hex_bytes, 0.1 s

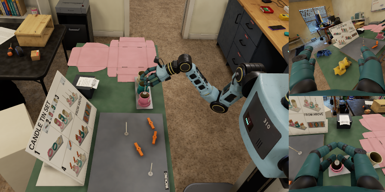R 35 741 876, -83 56 7, 8 -1 100, 0, tips 19 -6 131, 19 8 130, -19 8 131, -19 -8 131. L 171 634 175, -83 16 53, 55 24 80, 112, tips 19 66 131, 19 -66 131, -19 -66 131, -19 66 131. Base. Camera 920, 3 70 71, 100 -5 0

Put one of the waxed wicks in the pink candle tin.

7D47FA817800800800FFF800800800800800800800800800800800800800800800800800800000800800800800800800800800800800800800800800800
